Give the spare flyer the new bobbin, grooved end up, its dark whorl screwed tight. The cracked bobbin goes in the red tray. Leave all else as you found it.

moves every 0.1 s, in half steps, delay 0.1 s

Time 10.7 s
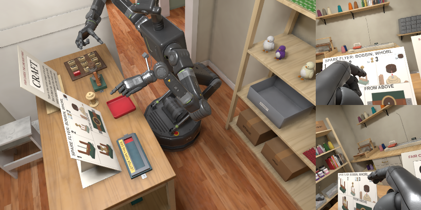C549 R396672516547539421423475441096t515488623i524605624m506606625r490540566l479539560e406651645 L438696450438577515570546554072t515512623i515394624m506456574r490460566l479461560e534730437

L445512571473540492500e437496485
L449516568475538493500
L453520568474538490500
L456524567473536488500e442482489
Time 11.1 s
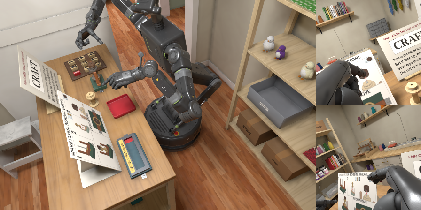C549 R396672516547539421423475441096t515488623i524605624m506606625r490540566l479539560e406651645 L427700464448584516584549523072t515512623i515394624m506456574r490460566l479461560e521729435

L461524564471534487500e444476490
L466524562471532487500e448474491
L469524559470532489500e449472494
L475524555470530489500e453470495
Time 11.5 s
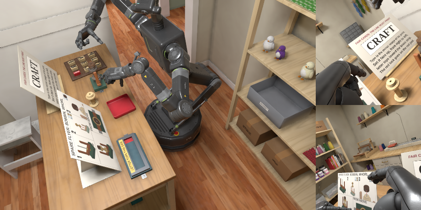C549 R396672516547539421423475441096t515488623i524605624m506606625r490540566l479539560e405651645 L420706476459591508590542492072t515512623i515394624m506456574r490460566l479461560e509723433

L479524550472528489500e457468495
L483522545472526489500e461466496
L485522539472524489500e463466497
L487520534473522492500e468466501
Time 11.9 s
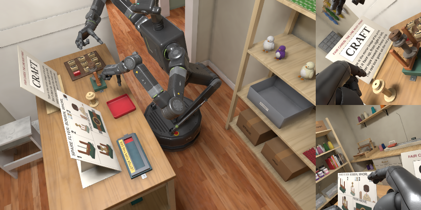C549 R396672516547539421423475441096t515488623i524605624m506606625r490540566l479539560e406651645 L416711485466594496589531467072t515512623i515394624m506456574r490460566l479461560e501716432

L491520529475520493500e472468500
L493516523478518492500e474470501
L496516518479516492500e478472502
L497514514481514493500e485474501
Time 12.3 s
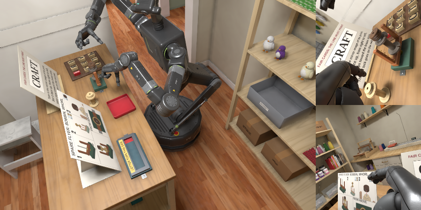C549 R396672516547539421423475441096t515488623i524605624m506606625r490540566l479539560e406651645 L415716490471594484585518451072t515512623i515394624m506456574r490460566l479461560e495710433

L500512513485512494500e487478501
L499508508487508495500e489482500
L500504506490506498500e491488501
L500502504494504500500
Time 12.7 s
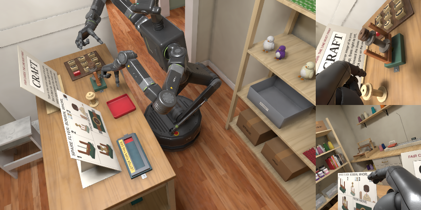C549 R396672516547539421423475441096t515488623i524605624m506606625r490540566l479539560e406651645 L414718491472593477582511444072t515512623i515394624m506456574r490460566l479461560e493706433

hold
hold
L502498501
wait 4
L504496501
hold
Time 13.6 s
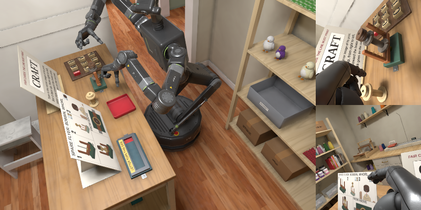C549 R396672516547539421423475441096t515488623i524605624m506606625r490540566l479539560e406651645 L414718491472593476582510444072t515512623i515394624m506456574r490460566l479461560e492706433

hold
hold
R504488500497498486500t500504501i500493501m500496500
R507478498494496470500t500510501i500487501m500490500e505488493
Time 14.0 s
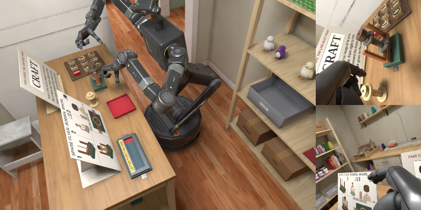C549 R396671516549537421422477441096t515489623i524603625m506605625r490540566l479539560e406650644 L414718491472593476582510444072t515512623i515394624m506456574r490460566l479461560e492705433

R511464498491492452500t500511501i500486501m500488500e500494494
R513456499487490437500t500513500i500489500m500488500e489508496
R513452499484488428500t500511500i500496500m500488500e477526498
R513448499484486423500t500505500i500496500m500495500e466540500
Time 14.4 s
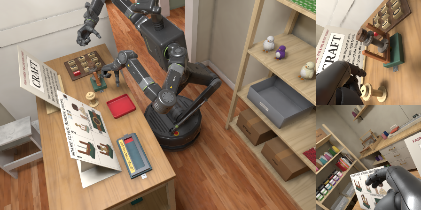C549 R399662516563507423423504437070t515504624i524588626m506590625r490540566l479539560e405651644 L414718491472593476582510444072t515512623i515394624m506456574r490460566l479461560e493705433

R511446498484486419500t500504500i500497500m500495500e460552500
R508442501484486419500t500509500i500496500r500500499l500500499e462550499
R506448502485484420500t500502500i500499500m500498500r499500500l500499500e469542497
R503448503485484420500t500508500i500496500m500495500r500500499l500500499
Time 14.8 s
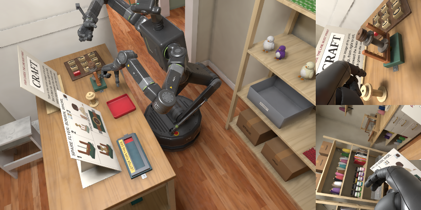C549 R400649516562461432442536427059t515511624i524585626m506585625r490540566l479539559e397661643 L414718491472593476582510444072t515512623i515394624m506456574r490460566l479461560e493705433

R499452502485484420500t500497500i500501500m501500500r500500501l500500501
R497452503485484420500i500501500m500501500
R495458502485484422500e480526486
R494462504485482422500e490508486
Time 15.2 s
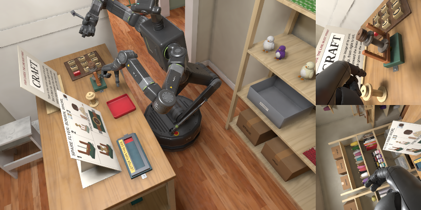C549 R398639516536426444477551417061t515509624i524585626m506585625r490540567l479539560e392668641 L414718491472593476582510444072t515512623i515394624m506456574r490460566l479461560e493705433

R492464503485482422500
R490466505483484421500
R488472504483484421500
R483480504483482421500e497490484
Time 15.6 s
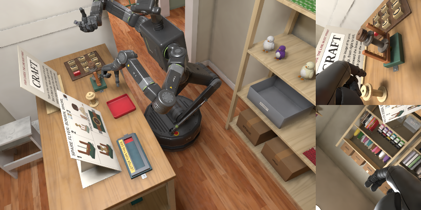C549 R394631518495410456515543411061t515509624i524585626m506585625r490540567l479539560e392667638 L414718491472593476582510444072t515512623i515394624m506456574r490460566l479461560e492705433

R481486504483482421500e498490482
R481488506481484420500e496494481
R481496506480484422500e495498479
R481502506478486421500e495496479
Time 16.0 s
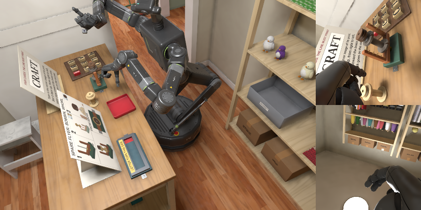C549 R388630519451421464543514411061t515509624i524585626m506585625r490540567l479539560e391666635 L414718491472593476582510444072t515512623i515394624m506456574r490460566l479461560e493705433

R481508506476486422500e492500476
R481514506474488422500e490502477
R481520506474490422500e490502475
R481526506475492424500e490504475
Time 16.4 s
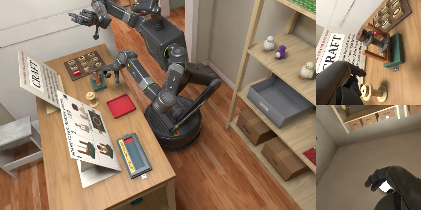C549 R382634520417453470546472416062t515509624i524585626m506585625r490540567l479539560e389666630 L414718491472593476582510444072t515512623i515394624m506456574r490460566l479461560e493705433

R483534506473492424500e491506473
R482540508471496423500
R484546509471500423500
R484552509471502423500
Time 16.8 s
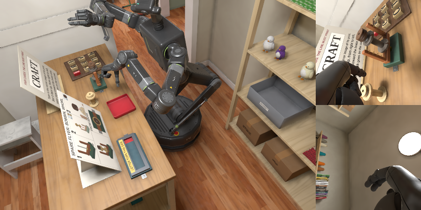C549 R378644521404497472523435427062t515509624i524585626m506585625r490540567l479539560e387668625 L414718491472593476582510444072t515512623i515394624m506456574r490460566l479461560e493705433

R488560508471504425500e490512470
R490566509469508424500
R494572511471512425500
R495580513473516424500e489520472
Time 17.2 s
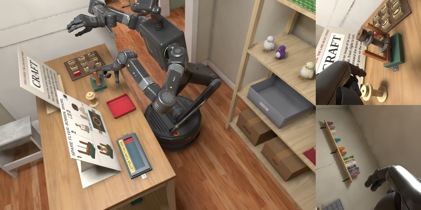C549 R376660523413541472480420444062t515509624i524585626m506585625r490540567l479539560e384672619 L414718491472593476582510444072t515512623i515394624m506456574r490460566l479461560e493705433

R497586514473520424500e492516476
R501588515474526426500
R506594517476530427500
R510598519480532428500e493520480
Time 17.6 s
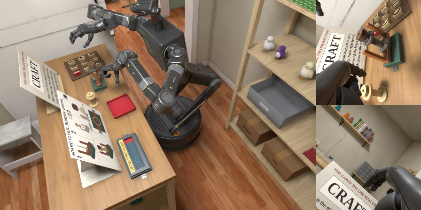C549 R376680526441576473432435466062t515509624i524585626m506585625r490540567l479539560e382677614 L414718491472593476582510444072t515512623i515394624m506456574r490460566l479461560e492706433

R511596521485536432500e502490494
R513586522490536441500e507476503 Le502498501
R514570520494530455500e507480503
R510546514496520471500e504488506
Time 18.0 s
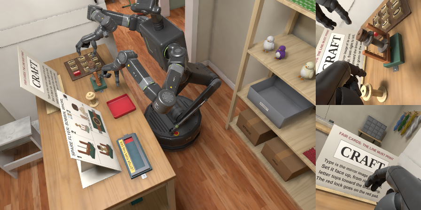C549 R380700530470592476406467490062t515509624i524585626m506585625r490540567l479539560e382675614 L414718491472593476582510444072t515512623i515394624m506456574r490460566l479461560e493705433

R505522508497510484500e502494505
Re501498503
hold
hold
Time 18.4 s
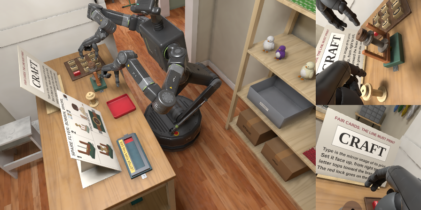C549 R381703531476594476404474495062t515509624i524585626m506585625r490540567l479539560e383674614 L414718491472593476582510444072t515512623i515394624m506456574r490460566l479461560e492705433

hold
hold
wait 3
R503500499500522494500t500501500e510472474
R503504497500544487500t500511499i500495499m500495499r500500498l500500499e521446450
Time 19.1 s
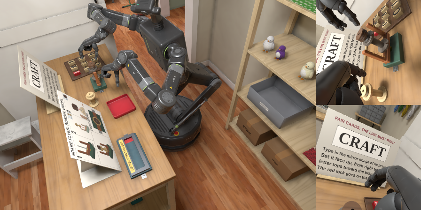C549 R381703531476594476403474496062t515509624i524585626m506585625r490540567l479539560e383672613 L414718491472593476582510444072t515512623i515394624m506456574r490460566l479461560e492705433

R505504493502560484500t500502500i500498500m500498500r500500499e534428434
R503506493502566484500t500508500i500496500m500496500e541428430
R502506494503570482500t500498500i500499500m500499500r500500501e544436429
R502506494503570482500e547442432
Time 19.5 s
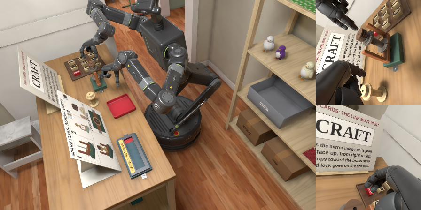C549 R381705529479597487408485537051t515515624i524581625m506582625r490540566l478539559e391658599 L414718491472593476582510444072t515512623i515394624m506456574r490460566l479461560e493705433

R501508496503570482500e548452435
R500508496503570482500e549460437
R500508496501570481500e549468439
R500508496501568481500e544478440
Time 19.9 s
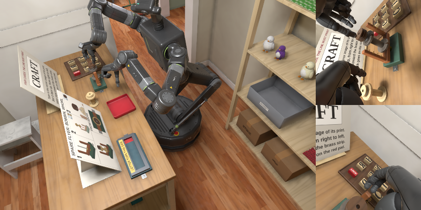C549 R381707528488599497437495577053t515513624i524581625m506581625r490540566l478539559e401649586 L414718491472593476582510444072t515512623i515394624m506456574r490460566l479461560e493705433

R501514496500566483500e529496445
R501520498501560485500e506518455
R500530500500538489500e491526473
R499532502
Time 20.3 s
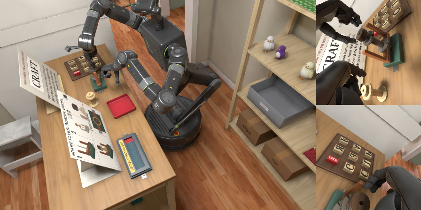C549 R382710527499600500476500597053t515513624i524581625m506581625r490540566l478539559e404651577 L414718491472593476582510444072t515512623i515394624m506456574r490460566l479461560e493705433

R500522504501502498500
R502506505500500500500
R503498503
hold
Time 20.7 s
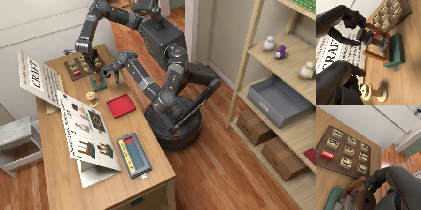C549 R382714527500600500480500598053t515513624i524581625m506581625r490540566l478539559e403652577 L414718491472593476582510444072t515512623i515394624m506456574r490460566l479461560e493705433

hold
R499498502500498500500t500506500i500494500m500495500
R499498502500496500500t500511500i500489500m500489500
R499498502500490500500t500511500i500489500m500489500
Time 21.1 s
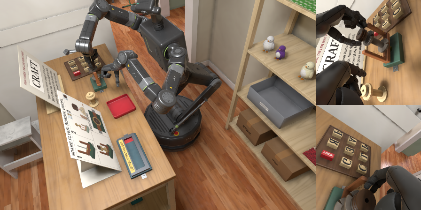C549 R381714527500600500478500598043t515518624i524575625m506576625r490540566l478539559e403652577 L414718491472593476582510444072t515512623i515394624m506456574r490460566l479461560e493705433

R499498502500484500500t500509499i500497499m500497499r500500499
R499498502500472500500t502522494i499490498m500493497r500500497l500500498
R499498504500456500500t503536487i498483495m500486494l501500497
R498498506500428500500t503537486i498481495m500483494r500500497
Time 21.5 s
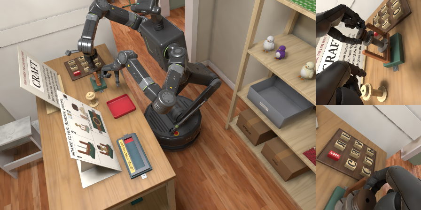C549 R381714527500600500460500591036t518523624i524574625m506573624r490540564l479539557e402651579 L414718491472593476582510444072t515512623i515394624m506456574r490460566l479461560e493705433

R498498506497402501500t501539485i498478494m500480493r500500497l501501498e493476564
R498498506497386501500t499538485r500500497l501501498
R496498505500384500500t498539484m500482494r500500497l500500498
R497498503500384500500t499539485i497481495r500500497l500500498e474504597
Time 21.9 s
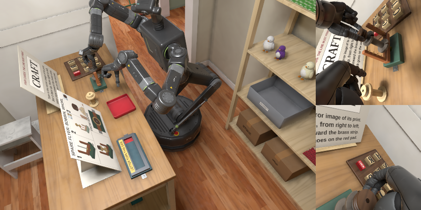C549 R381714527501600500408501540035t517522624i525572625m506572624r490540561l479540555e400648594 L414718491472593476582510444072t515512623i515394624m506456574r490460566l479461560e492705433

R499498504500384500500t500536487i497483496m500484495l500500498
R499498504499384502500t501533489i498485497m500486496r500501498l500501498
R498498506497386501500t501529491i499486497m500487496r500501498l500501498e467548605
R499498504498388499500t501526492i499488497m500488496
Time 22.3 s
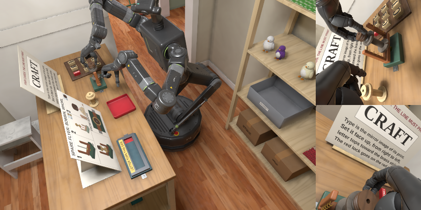C549 R381714527500600500408500461035t515522624i524572625m506573625r491541558l479541552e393654615 L414718491472593476582510444072t515512623i515394624m506456574r490460566l479461560e493705433

R497498503498390499500t500523494i498490498m500490497r499501499l500501499
R497498503498396499500t500521495i498491498
R497498501498400499500t500522494i498490498r499501499
R497498501498402499500t500524493i498489497r500502499e469582520
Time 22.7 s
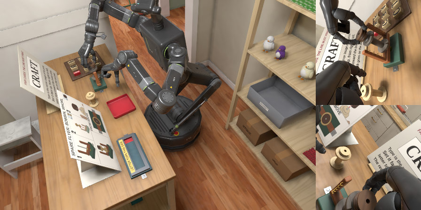C549 R381714527500600501460501409036t515521624i524572625m506572625r490541557l478542551e388667628 L414718491472593476582510444072t515512623i515394624m506456574r490460566l479461560e493705433

R497498501498402499500t501528491i498487497m500488496e460600493
R497498501498400499500t502533489i498485496m500486495e460610466
R498498499498394499500t502535488i498483496m500484495
R498498499499388497500
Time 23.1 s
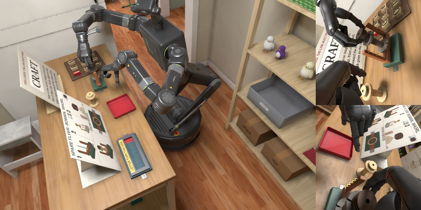C549 R381714527499600500530500404035t516522624i524572625m506572625r490543556l478542551e381686623 L414718491472593476582510444072t515512623i515394624m506456574r490460566l479461560e493705433

R499498497501386498500t501534488
R501498498501396498500t500532489i498484496m499485495
R501498498499438497500t500530490i498485496m499486495
R503498499501476498500t499528491i498486496m500487496
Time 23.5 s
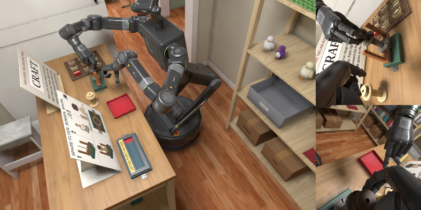C549 R381714527500600500582500442035t516522624i525572626m506573625r490543556l478542551e379691608 L414718491472593476582510444072t515512623i515394624m506456574r490460566l479461560e493705433

R502498501500496500500t499527492
Rt499526492i497487497
Rt500524493i498488497m499489496
R501498498501504498500t500511498i499495499m500495499
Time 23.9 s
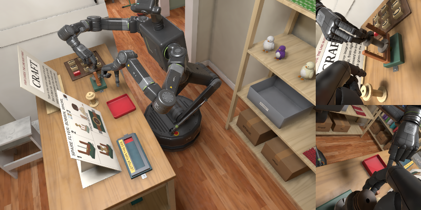C549 R381714527500600499583500444036t516522624i524572625m507573625r490543556l478542551e379691607 L414718491472593476582510444072t515512623i515394624m506456574r490460566l479461560e493705433

R501498498501508498500t500499500i501500500m500500501
R501498498500520500500i500501500m500501500
R500498500500538500500t500499500i500501500m500501500e499492530
R501498503500566500500t500499500i500502500m500502499
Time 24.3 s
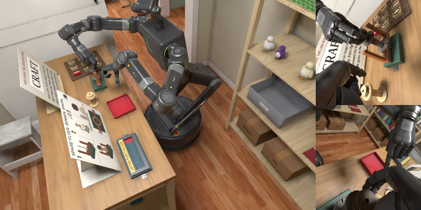C549 R380714527500600500574500433040t516519624i525574625m507574625r490543556l478542551e379690611 L414718491472593476582510444072t515512623i515394624m506456574r490460566l479461560e493705433

R500498504500594500500t500497500i500503500m500504500
R502498505500606500500t500493500i499506500m500506500r500498504l501498502e513474578
R503496503498610499500t499494500i499504500m500503500r500499503l501497503e520454567
R504496501498604499500t499497500i499502500r500498507l500499504
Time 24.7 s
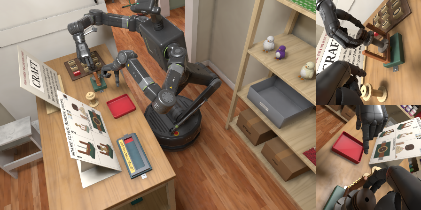C549 R380714527499600501514501401051t516514625i525580625m507580625r490541559l479540553e381685625 L414718491472593476582510444072t515512623i515394624m506456574r490460566l479461560e493705433

R504498501498604499500l500499503e519446522
R504500501501604498500r500500504
R502496501500604500500r500500502l500500502
R503496499500606500500r500500502l500500502
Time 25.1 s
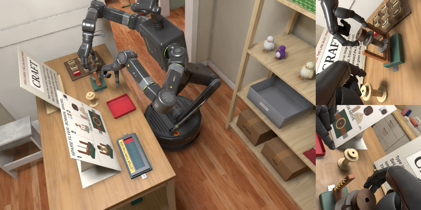C549 R380714528500600500444501417051t515513624i524580625m507580625r490541564l478539556e385674626 L414718491472593476582510444072t515512623i515394624m506456574r490460566l479461560e493705433

R503498499500610500500e513440430
R504498501500616500500l501500502
R504498501502616501500r500500501e527436399
R504496501502616501500
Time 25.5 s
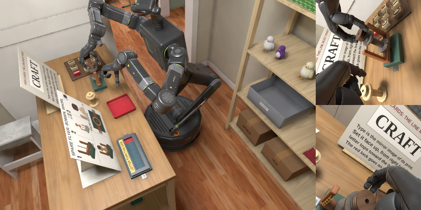C549 R381714528501600499402501481051t515513624i524580625m507580625r490540566l479539559e388662611 L414718491472593476582510444072t515512623i515394624m506456574r490460566l479461560e492705433

R504496501502616501500l500500501e540450389
R504500501503618499500e559438394
R504498501503618499500e571438396
R504496501502618501500
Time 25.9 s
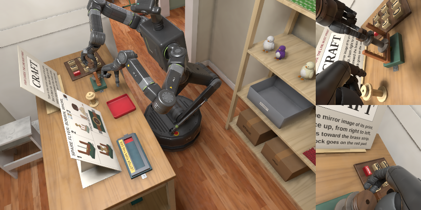C549 R381714528500600500420501559051t515513624i524580625m507580625r490540566l479539560e398651590 L414718491472593476582510444072t515512623i515394624m506456574r490460566l479461560e493705433

R504496501500616500500e524510419
R502500501501608498500
R499498502500568500500
R501498503500526500500
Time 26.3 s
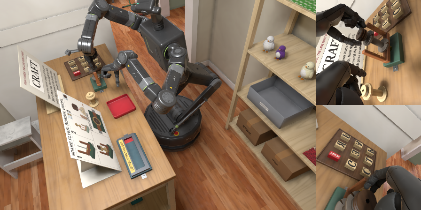C549 R381714527500600500477500597051t515513624i524580625m507580625r490540566l479539560e401653577 L414718491472593476582510444072t515512623i515394624m506456574r490460566l479461560e493705433

R503496503500504500500
R503498503
hold
hold
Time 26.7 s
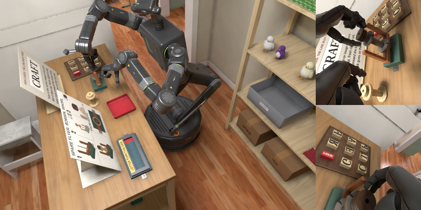C549 R381714527500600500479500598051t515513624i524580625m507580625r490540566l479539560e401654577 L414718491472593476582510444072t515512623i515394624m506456574r490460566l479461560e493705433

hold
R500498504
R500498504
hold
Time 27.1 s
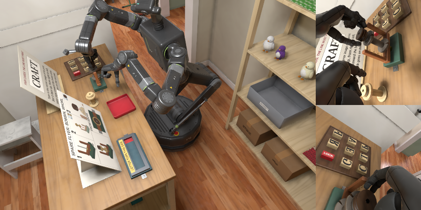C549 R381714527500600500479500598051t515513624i524580625m507580625r490540566l479539560e401654577 L414718491472593476582510444072t515512623i515394624m506456574r490460566l479461560e493705433

hold
Rt500505500i500495500m500495500
R501498503500496500500
R501498503500490500500t500505500i500495500m500495500
R501498503500484500500t500504500i500495500m500495500
R500498504498472499500t500504500i500495500
